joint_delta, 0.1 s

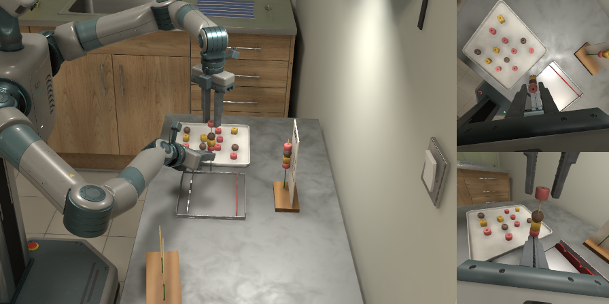R joints 76 47 -92 122 -149 30 50, 635 -29 61, 54 72 -44, 80 -60 0, 2. L joints 108 9 -95 78 108 -92 121, 638 -23 183, 0 0 -100, 80 -60 0, 31. Torso joints 577. Base. Camera 695 -1573 1005, 0 86 -51, 100 2 3

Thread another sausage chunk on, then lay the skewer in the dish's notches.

R501499498498502501499498 L509497507489507488494500 B500500500
